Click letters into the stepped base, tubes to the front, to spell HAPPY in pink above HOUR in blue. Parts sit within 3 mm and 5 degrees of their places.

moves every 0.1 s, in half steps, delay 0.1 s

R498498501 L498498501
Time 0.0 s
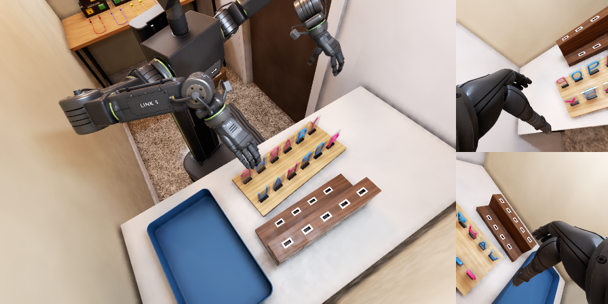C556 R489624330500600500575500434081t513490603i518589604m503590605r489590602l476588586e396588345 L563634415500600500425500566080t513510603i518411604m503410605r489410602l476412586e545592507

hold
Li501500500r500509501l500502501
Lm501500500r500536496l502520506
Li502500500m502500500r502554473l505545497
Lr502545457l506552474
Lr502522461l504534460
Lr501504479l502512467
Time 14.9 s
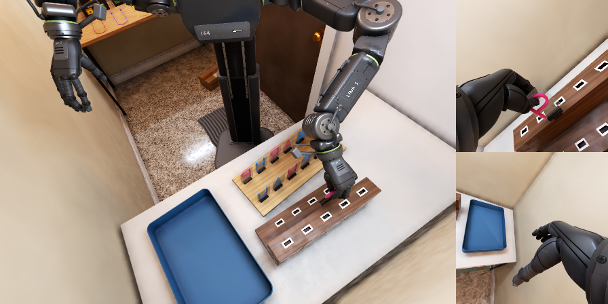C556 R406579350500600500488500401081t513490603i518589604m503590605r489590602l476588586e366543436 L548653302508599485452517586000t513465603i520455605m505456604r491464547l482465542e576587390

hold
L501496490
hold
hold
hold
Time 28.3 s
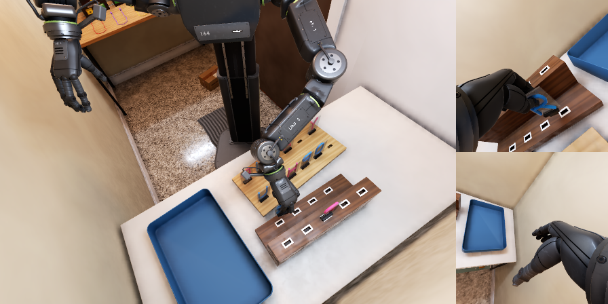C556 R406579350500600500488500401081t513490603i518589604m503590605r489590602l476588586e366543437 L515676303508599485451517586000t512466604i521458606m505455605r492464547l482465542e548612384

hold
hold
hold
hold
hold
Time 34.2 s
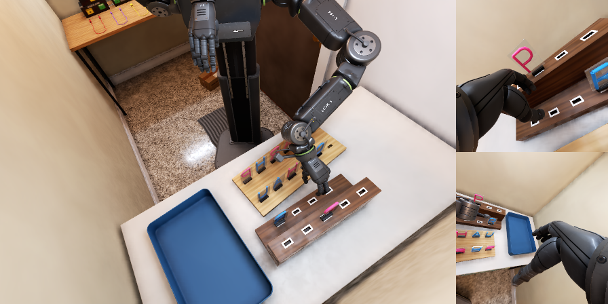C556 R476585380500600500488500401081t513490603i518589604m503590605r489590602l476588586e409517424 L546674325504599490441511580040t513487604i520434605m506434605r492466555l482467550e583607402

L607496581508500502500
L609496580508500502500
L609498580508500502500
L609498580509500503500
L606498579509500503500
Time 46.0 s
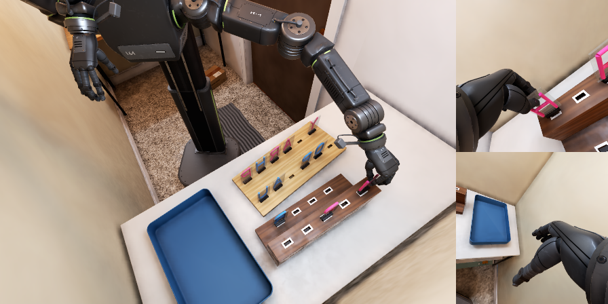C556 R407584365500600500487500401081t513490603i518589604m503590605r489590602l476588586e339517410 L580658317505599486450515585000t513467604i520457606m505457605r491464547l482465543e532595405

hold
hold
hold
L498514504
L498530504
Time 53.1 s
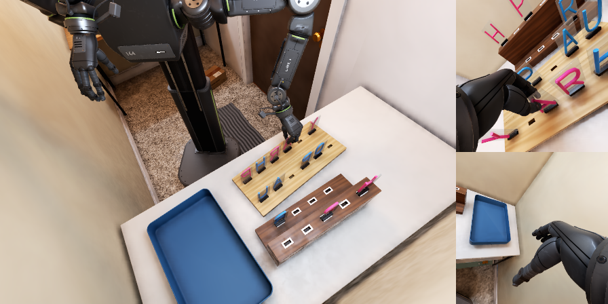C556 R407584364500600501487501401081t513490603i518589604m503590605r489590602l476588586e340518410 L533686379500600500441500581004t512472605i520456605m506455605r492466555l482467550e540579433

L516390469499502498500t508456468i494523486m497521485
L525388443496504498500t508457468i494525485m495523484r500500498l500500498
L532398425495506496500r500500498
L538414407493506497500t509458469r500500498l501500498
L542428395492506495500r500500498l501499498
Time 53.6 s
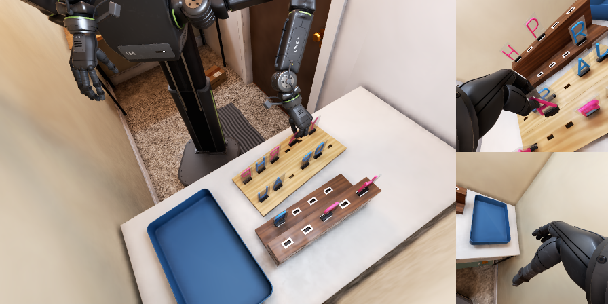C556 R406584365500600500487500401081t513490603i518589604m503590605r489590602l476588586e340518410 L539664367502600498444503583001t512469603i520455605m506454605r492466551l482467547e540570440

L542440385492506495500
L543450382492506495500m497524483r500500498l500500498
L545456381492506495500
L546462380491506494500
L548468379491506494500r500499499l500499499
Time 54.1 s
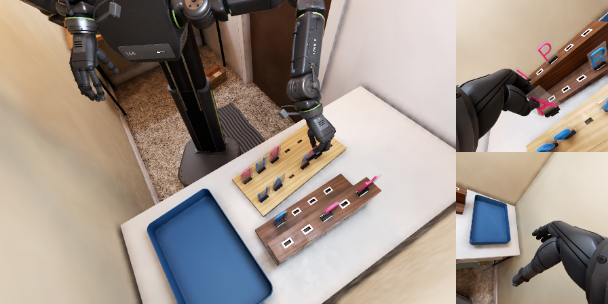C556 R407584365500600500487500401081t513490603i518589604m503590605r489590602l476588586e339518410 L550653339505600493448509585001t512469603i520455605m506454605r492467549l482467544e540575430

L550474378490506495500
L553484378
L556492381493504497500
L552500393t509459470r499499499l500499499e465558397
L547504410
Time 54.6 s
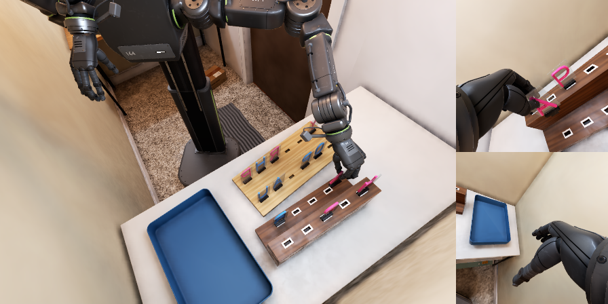C556 R407584365500600500487500401081t513490603i518589604m503590605r489590602l476588586e339517410 L560651316505599489451512586001t512469603i520455605m506455605r492465548l482465543e536588412

L530502443
L516502473
L504500495
L499498503
hold
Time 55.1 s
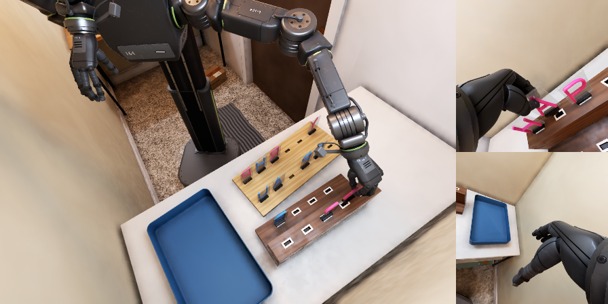C556 R407584365500600500487500401081t513490603i518589604m503590605r489590602l476588586e339517410 L564651308506599488451513586001t512469603i520455605m506455605r491465547l482465543e532591404

hold
L497514502496498500500
L498526504493496500500
L498530504494496502500
L499524506
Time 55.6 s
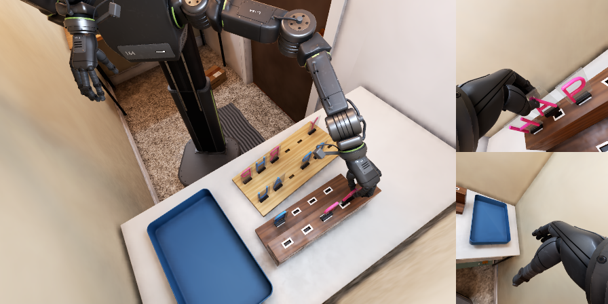C556 R407584364500600501487501401081t513490603i518589604m503590605r489590602l476588586e340517410 L564655308506599486450515585001t512469603i520455605m506455605r491465547l482465543e532592404

L498514504498498501500
L498510504
L497506502
L497506502
hold
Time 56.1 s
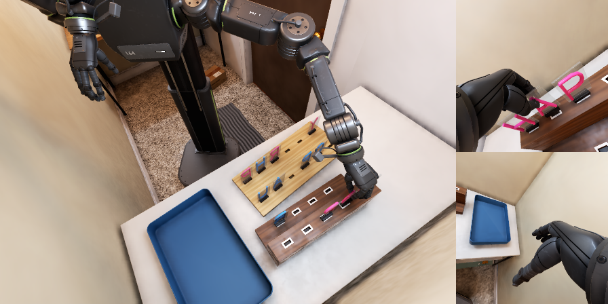C556 R407584365500600500487500401081t513490603i518589604m503590605r489590602l476588586e339517410 L564658308506599485449516584001t512469603i520455605m506455605r491465547l482465543e531594403

hold
L498498504
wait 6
L496514505
L496530505i493526484m497525482r500499499
L495538503
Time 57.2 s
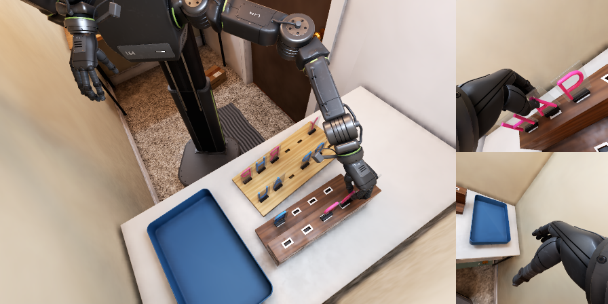C556 R407584365500600500487500401081t513490603i518589604m503590605r489590602l476588586e340517410 L564660308506599485449516584001t512469603i520455605m506455605r491465547l482465543e531595403

L497532502
L499532503
L499528503t508459470i493525485m497524484
L499518503
L499508503
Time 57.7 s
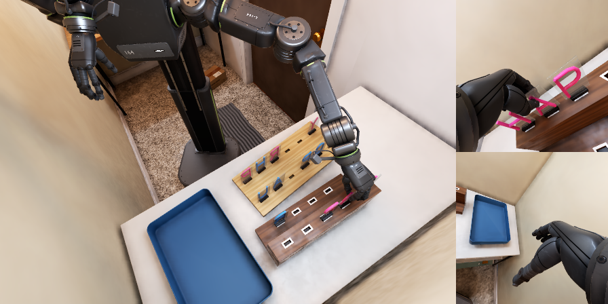C556 R406584365500600500487500401081t513490603i518589604m503590605r489590602l476588586e340517409 L564661308506598484449517584001t512468603i520455606m506454605r491464547l482464542e530596401

L499498503
L499492503
L499492503
hold
L498492504
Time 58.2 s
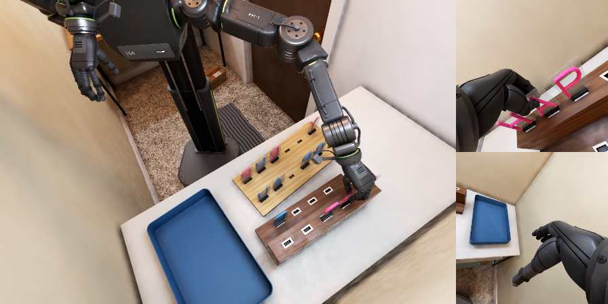C556 R407584364500600501487501401081t513490603i518589604m503590605r489590602l476588586e340517410 L564661308506599485449516584001t512469603i520455605m506455605r491464547l482464542e531595403

hold
hold
hold
L498496504t504475488i497513494m498513493
L498498504t500499500i500501500m500501500
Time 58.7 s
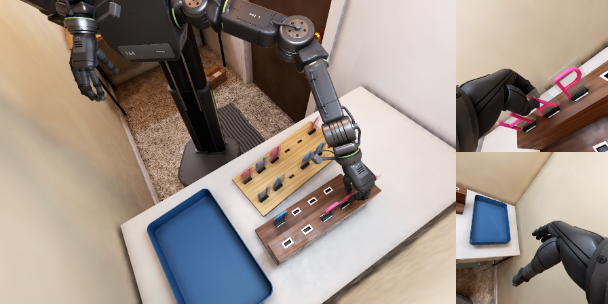C556 R407584364500600501487500401081t513490603i518589604m503590605r489590602l476588586e339517410 L564661308506599485449516584002t512469603i521455606m507454605r491464547l482464542e531595403

Lt500501500i499499500m499499500
L497494502t499501500i498498500m498498500
L497470502t499501499i499498499m499498499
L493444507t499502499i500498499m500498499
L466440529t500507500i500491500m500492500r500501503l500501503
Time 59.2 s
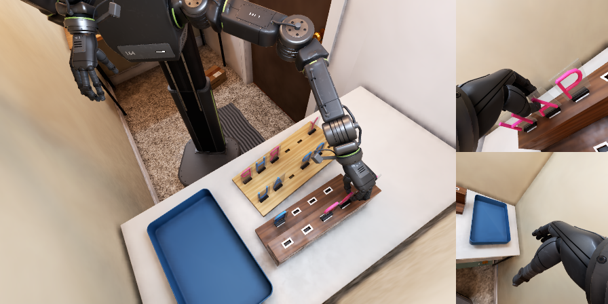C556 R407584364500600501487501401081t513490603i518589604m503590605r489590602l476588586e340517410 L564656308506599485449516584010t512473603i520451605m506451605r491464547l482465543e532593404

L436458553503500501500t501512500i500486500m500487500
L405490571504498502500t501514501i500483500m500484499r500502506l501502505
L388514574507496503500t500509501i499488500m499488500r500501503l500501502
L380532572508496505500i499494500m499494500l501502503
L377540567509496503500t500501500i500499500r500500502
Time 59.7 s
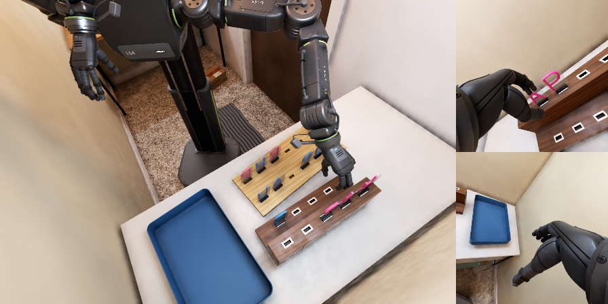C556 R406584365500600500487500401081t513490603i518589604m503590605r489590602l476588586e339517410 L546655320505599488447513584041t512487605i520434605m505434605r491466552l482467547e537586415

L377544565510496505500m500501500l501501502
L375546561510496505500i500501500
L375548561510496505500r500500502l500500501
L375550561510496505500
L374550559510496505500
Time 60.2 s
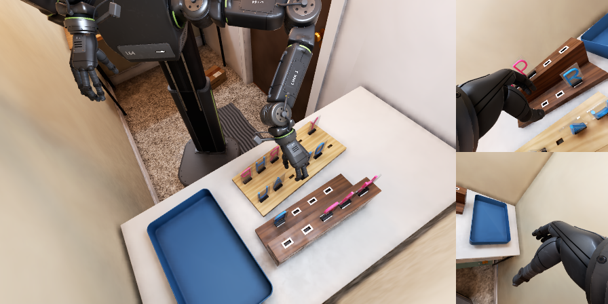C556 R407584365500600501487501401081t513490603i518589604m503590605r489590602l476588586e340517410 L521664333503600494444506583040t512487604i520434605m505434605r492466555l482468549e537588416

L375550557510496505500e483536463
L374552552508496505500
L378552550
L392552546504498502500
L409548540
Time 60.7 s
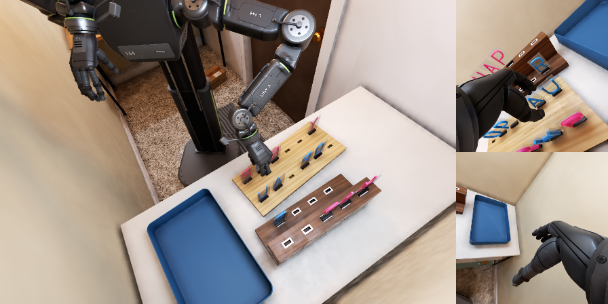C556 R407584364500600501487501401081t513490603i518589604m503590605r489590602l476588586e340517410 L493677345500600499442501581040t512487604i520435605m505434605r492466555l482468550e533597408

L441532526
L469516515
hold
hold
hold
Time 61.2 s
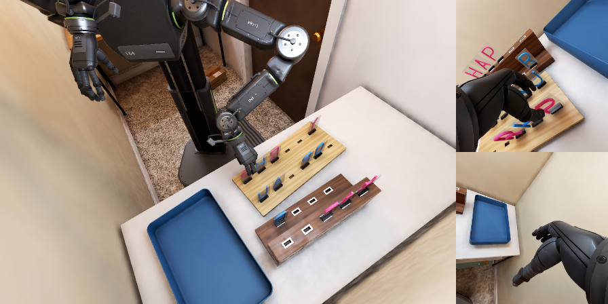C556 R407584365500600500487500401081t513490603i518589604m503590605r489590602l476588586e340517410 L488680347500600500442500581040t512487604i520435605m505434605r492466555l482468550e530602405

hold
L498498501
hold
L500500500
L500500500
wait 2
L498518501t500497500i500503500m500503500
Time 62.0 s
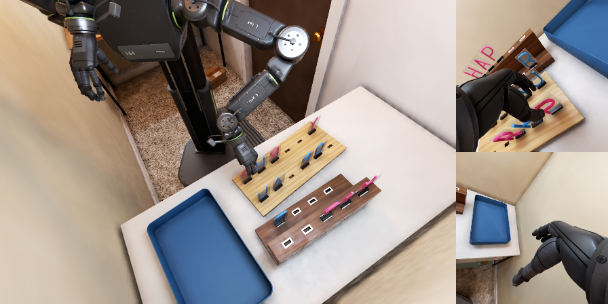C556 R407584365500600500487500401081t513490603i518589604m503590605r489590602l476588586e340517410 L488680347500600500442500581040t512487604i520435605m505435605r492466555l482468550e530602405

L499536498t500495500i500505500m500505500
L499550498i500505500m500505500
L498548501t500496500i500506500m500505500
L499536503t500496500i500506500m500505500
L498522504t500496500i500506500m500505500
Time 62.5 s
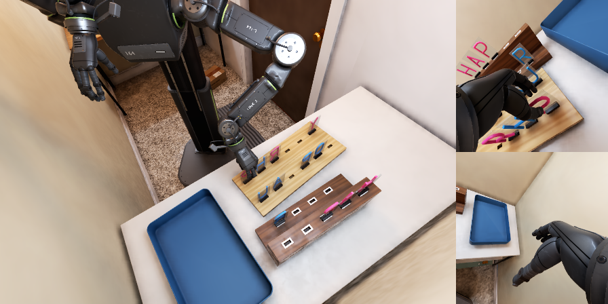C556 R407584364500600501487501401081t513490603i518589604m503590605r489590602l476588586e340517410 L488689346500600500442500581027t513481604i520442606m505441605r492466555l482468550e528606404

Lt500496500i500506500m500505500
Lt500496500i500506500m500505500
Lt500496500i500506500m500505500
Lt500496500i500506500m500505500
Lt500496500i500506500m500506500
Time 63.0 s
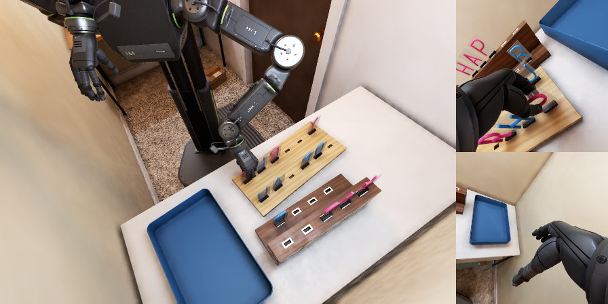C556 R407584365500600500487500401081t513490603i518589604m503590605r489590602l476588586e340517410 L488690346500600500442500581013t513476604i520451606m505449606r492466555l482468550e527607403

Lt500495500i500506500m500506500
Lt500495500i500506500m500506500
L498494501t500495500m500506499
L498474501t500495500m500504500
L500446500t501491497i498506498m499504498
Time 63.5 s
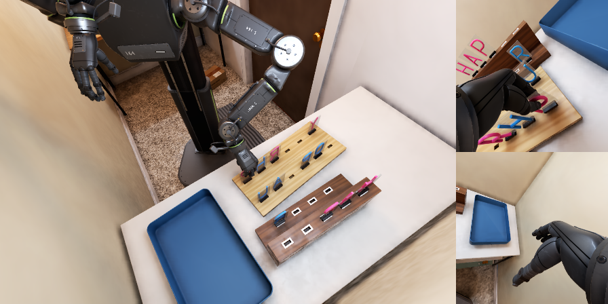C556 R407584365500600501487501401081t513490603i518589604m503590605r489590602l476588586e340517410 L488688346500600500442500581002t513471605i520457606m506456606r492466555l482468550e528607404

L510416489499500498500t503472486i496515493m498512492r500500498l500499499
L520398475t507459472i493523487m498520485l501500498
L537394457495502496500t508457467i492525484m497522483r500500497
L549400443492504495500t508457468i492526484m496522484l501499498
L560412431491506494500t508458468r500500498l501500498
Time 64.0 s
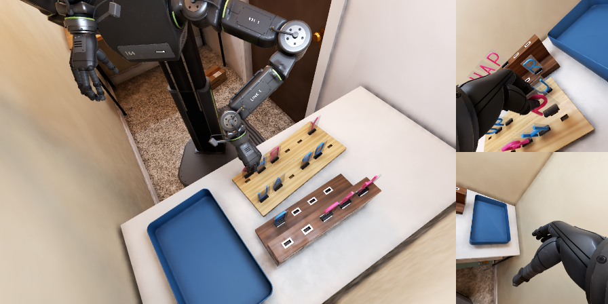C556 R407584365500600500487500401081t513490603i518589604m503590605r489590602l476588586e340517410 L493670340501600498443503582000t512468604i520459605m505457605r492466552l483467547e532597406

L567424423491506494500i491525484m497523483r500500498
L571436419491508494500r500500498l500500498
L575444416491506494500
L575452414491506494500r500500498l500500498e497488488
L576460408490506495500e491494479
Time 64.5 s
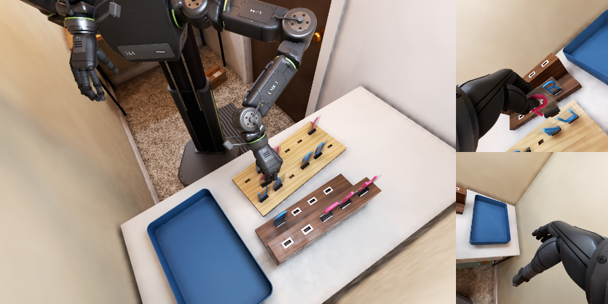C556 R407584365500600500487500401081t513490603i518589604m503590605r489590602l476588586e340517410 L509657322505600492447509584000t512468604i520459605m505457605r492466550l482467545e533592407

L577470405490506495500e486502471
L575476402490506495500r500499499l500499499e480510461
L573484399491506494500e471516452
L570488398492504495500e462522441
L561494406e455522434
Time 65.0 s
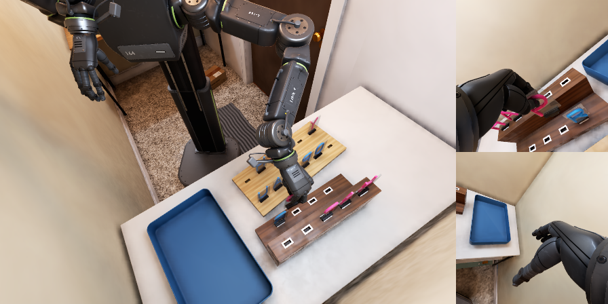C556 R407584365500600500487500401081t513490603i518589604m503590605r489590602l476588586e340517410 L527652298508599486451516586000t512468604i520459605m505457605r492466548l482466543e529594398

L549498421t509458468r500499499l500499499e454518439
L530500450
hold
hold
L497498502
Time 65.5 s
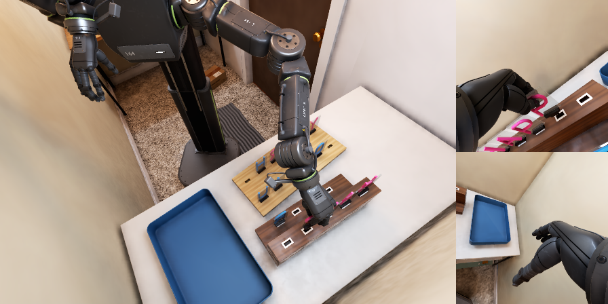C556 R407584364500600500487500401081t513490603i518589604m503590605r489590602l476588586e340517410 L532652290508599485451517586000t512468604i520459605m505457605r492465547l482465543e523596391

L497498502499500498500
hold
hold
L497508499498494501500
L499516498496490505500
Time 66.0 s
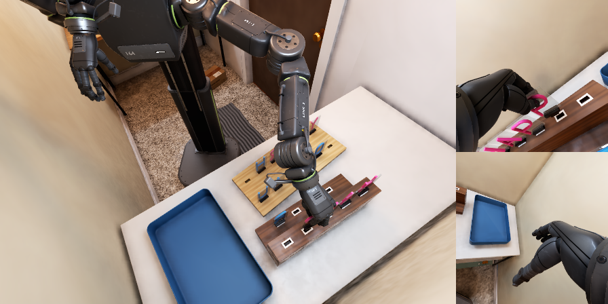C556 R407584364500600501487501401081t513490603i518589604m503590605r489590602l476588586e340517410 L532653289509598485451517585000t512468604i520459605m505457605r492465547l482465542e523596390

L499522498499490506500
L498522501
L497516502
L497512502
L499508503
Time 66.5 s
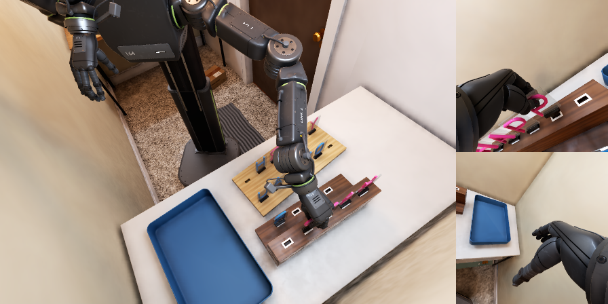C556 R407584365500600500487500401081t513490603i518589604m503590605r489590602l476588586e340517410 L532657289507599485447516583000t512468604i520459605m505457605r492465547l482465542e521599389

L498506504
L498506504
L498506504
hold
hold
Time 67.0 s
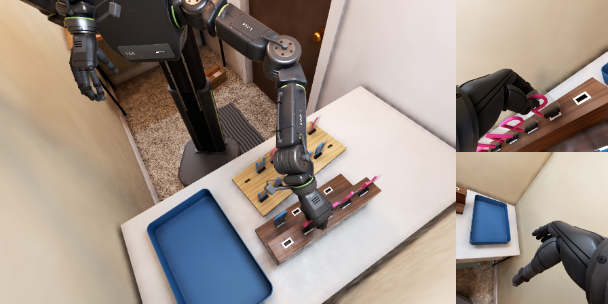C556 R407584365500600500487500401081t513490603i518589604m503590605r489590602l476588586e340517410 L532659289507599485446516583000t512468604i520459605m505457605r492465547l482465542e520599388

hold
L497498502
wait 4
L498496504
hold
hold
hold
L498514504t509458468m497524482r499499499
L498530504
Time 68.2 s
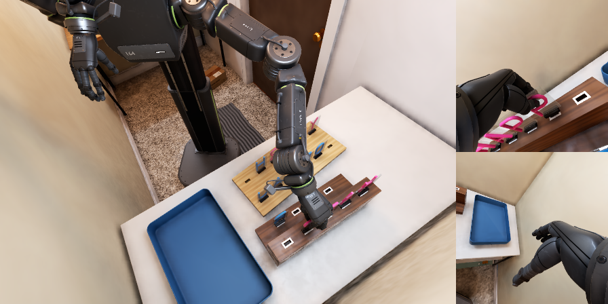C556 R407584365500600500487500401081t513490603i518589604m503590605r489590602l476588586e340517410 L532660289507599485446516583000t512468604i520459605m505457605r492465547l482465542e520600388

L498538504
L498534504
L498534504
L500530500t508459468m497523483
L500520500
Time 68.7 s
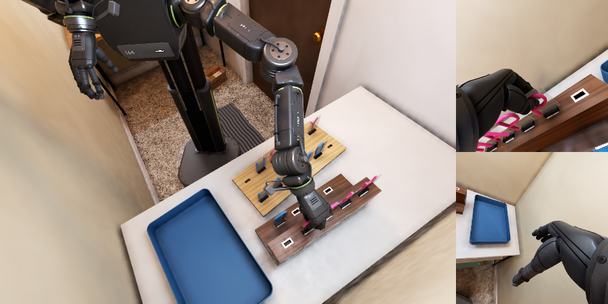C556 R406584366500600500487500401081t513490603i518589604m503590605r489590602l476588586e340517409 L532662289507598483447518583000t512466603i520458606m505456605r491464547l482465542e519601387

L500510500
L500500500
L498494501
L497492502500500500500
hold
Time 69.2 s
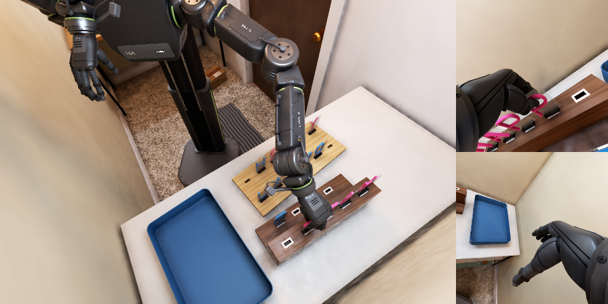C556 R407584364500600501487501401081t513490603i518589604m503590605r489590602l476588586e340517410 L532662289507599485446517583000t512467603i520458605m505457605r491464547l482465542e519601388

hold
hold
L497496502t504475488i495513494m498512493
L497498502t500501500i500501500m500501500
Li500499500m500499500
